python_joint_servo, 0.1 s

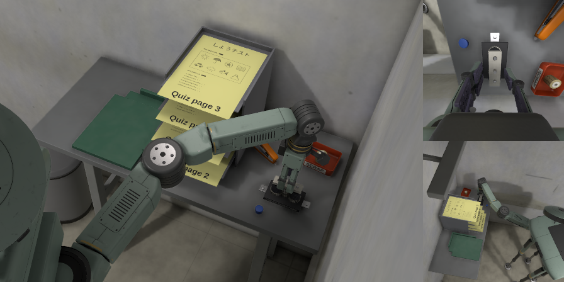R joints -63 102 92 50 79 97 37, 758 405 892, -1 0 -100, 43 90 0, 44. Torso joints 597. Base. Camera 461 -417 1982, 6 66 -75, 100 -3 5
arm.servo_j([-1.096, 1.788, 1.607, 0.880, 1.384, 1.691, 0.652])
arm.gripper.move(0.044)
torso.move(0.597)
base.move(0.000, 0.000, 0.000)

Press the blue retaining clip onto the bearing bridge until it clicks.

arm.servo_j([-1.195, 1.817, 1.577, 1.056, 1.356, 1.697, 0.569])
